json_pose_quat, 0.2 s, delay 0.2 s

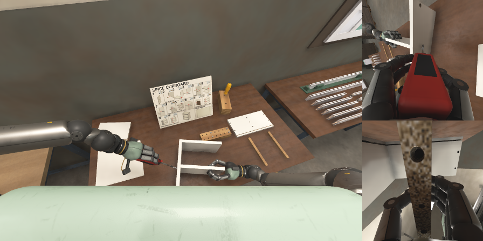R 284 -157 114, 6 100 0, -100 6 -2, 9, tips 0 -12 144, 23 15 146, 0 15 146, -23 14 145. L 309 138 234, -3 -62 -79, 5 78 -62, 35, tips 0 26 145, 23 -25 146, 0 -26 146, -23 12 137. Base. Head 0 57. Camera 123 1 853, 54 0 -84, 0 -100 0
{"right": {"position": [0.284, -0.157, 0.114], "rotation": [0.520, -0.489, 0.511, 0.479], "gripper": 0.009, "thumb": [0.000, -0.012, 0.144], "index": [0.023, 0.015, 0.146], "middle": [0.000, 0.015, 0.146], "ring": [-0.023, 0.014, 0.145]}, "left": {"position": [0.309, 0.138, 0.234], "rotation": [0.007, -0.029, -0.944, 0.328], "gripper": 0.035, "thumb": [0.000, 0.026, 0.145], "index": [0.023, -0.025, 0.146], "middle": [0.000, -0.026, 0.146], "ring": [-0.023, 0.012, 0.137]}, "base": [0.000, 0.000, 0.000], "head": [0.001, 1.000]}

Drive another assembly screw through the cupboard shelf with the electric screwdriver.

{"right": {"position": [0.283, -0.157, 0.110], "rotation": [0.518, -0.489, 0.515, 0.477], "gripper": 0.000, "thumb": [0.000, 0.023, 0.118], "index": [0.023, -0.007, 0.137], "middle": [0.000, -0.007, 0.136], "ring": [-0.023, -0.007, 0.135]}, "left": {"position": [0.309, 0.139, 0.223], "rotation": [0.008, -0.029, -0.936, 0.352], "gripper": 0.020, "thumb": [0.000, -0.009, 0.128], "index": [0.023, 0.002, 0.134], "middle": [0.000, 0.004, 0.134]}}
